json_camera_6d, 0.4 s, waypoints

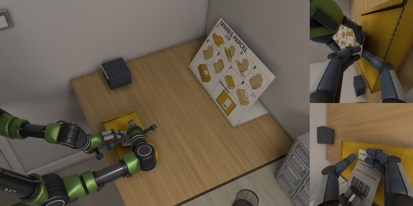R -68 117 1525, 1 -8 100, 54 84 6, 21, tips 0 -21 145, 12 20 146, -12 15 145. L -143 146 1487, 85 -9 52, -32 70 64, 0, tips 0 8 144, 12 -9 146, -12 -9 146. Base. Camera 2121, 0 -63 -78
{"right": {"position": [-0.068, 0.117, 1.525], "rotation": [0.839, -0.542, -0.052, 0.544, 0.837, 0.058], "gripper": 0.021, "thumb": [0.000, -0.021, 0.145], "index": [0.012, 0.020, 0.146], "middle": [-0.012, 0.015, 0.145]}, "left": {"position": [-0.143, 0.146, 1.487], "rotation": [0.424, 0.706, -0.567, -0.320, 0.703, 0.635], "gripper": 0.000, "thumb": [0.000, 0.008, 0.144], "index": [0.012, -0.009, 0.146], "middle": [-0.012, -0.009, 0.146]}, "base": [0.000, 0.000, 0.000]}

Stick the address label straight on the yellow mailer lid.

{"right": {"position": [-0.069, 0.120, 1.529], "rotation": [0.840, -0.540, -0.049, 0.542, 0.838, 0.059], "gripper": 0.031, "thumb": [0.000, -0.021, 0.145], "index": [0.012, 0.020, 0.146], "middle": [-0.012, 0.035, 0.150]}, "left": {"position": [-0.139, 0.140, 1.482], "rotation": [0.424, 0.708, -0.565, -0.351, 0.703, 0.619], "gripper": 0.026, "thumb": [0.000, 0.025, 0.145], "index": [0.012, -0.018, 0.147], "middle": [-0.012, -0.019, 0.146]}, "base": [0.000, 0.000, 0.000]}
